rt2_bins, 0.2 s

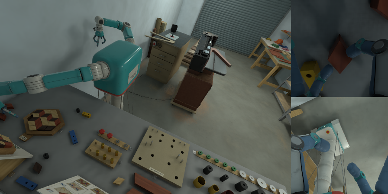R 392 -309 240, 1 0 -100, -93 -37 -1, 40, tips 0 -27 112, 97 0 108, 0 27 111, -96 0 109. L 486 648 22, -1 0 -100, 35 -94 -1, 32, tips 0 22 111, 95 0 110, 0 -23 111, -97 0 108. Base. Camera -444 938 893, 13 -74 -66, -92 -34 19

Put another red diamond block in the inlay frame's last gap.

0 128 128 128 128 128 128 173 128 128 128 128 128 128 128 128 128 128 128 128 128 128 128 128 128 129 205 128 126 128 128 128 128 128 131 128 128 128 128 128 128 128
